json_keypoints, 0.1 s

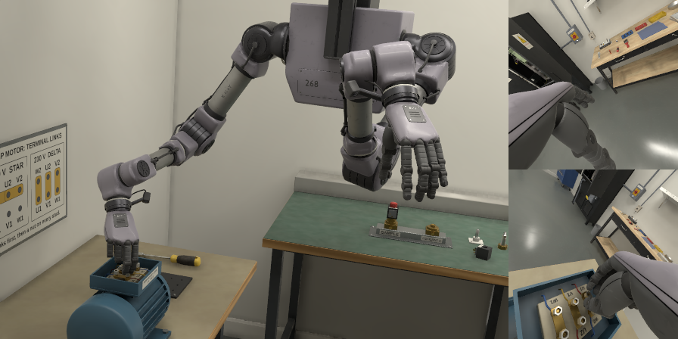R 408 -393 225, 0 -2 -100, 69 73 -1, 12, tips 15 33 124, 22 60 125, 5 61 125, -11 40 66, -27 38 59. L 564 262 599, 0 0 -100, -80 -61 0, 96, tips 15 12 123, 26 -105 124, 5 -106 125, -16 -106 122, -40 -102 103. Base. Camera 1638 436 883, -89 -37 -26, -40 91 7
{"right": {"points": [407.9, -390.8, 344.6, 397.0, -404.4, 224.8, 419.2, -380.8, 224.5], "thumb": [14.7, 33.1, 124.5], "index": [21.6, 60.4, 124.9], "middle": [5.0, 60.7, 125.1], "ring": [-11.3, 39.9, 66.2], "little": [-27.1, 37.6, 59.2]}, "left": {"points": [564.3, 262.5, 719.1, 518.3, 227.3, 599.1, 610.7, 297.5, 599.2], "thumb": [15.0, 12.0, 123.1], "index": [25.9, -105.4, 124.4], "middle": [5.0, -106.2, 125.3], "ring": [-16.1, -106.3, 121.7], "little": [-39.7, -102.0, 103.2]}, "base": [0.0, 0.0, 0.000]}

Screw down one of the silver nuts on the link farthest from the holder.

{"right": {"points": [410.1, -392.0, 345.6, 404.4, -407.9, 225.7, 414.3, -377.0, 225.5], "thumb": [14.8, 33.1, 124.5], "index": [21.7, 59.7, 124.9], "middle": [5.0, 61.5, 124.9], "ring": [-11.3, 39.9, 66.3], "little": [-27.2, 37.0, 58.5]}, "left": {"points": [564.2, 262.9, 719.0, 518.2, 227.7, 598.9, 610.5, 297.9, 599.0]}, "base": [-0.1, 0.0, 0.000]}
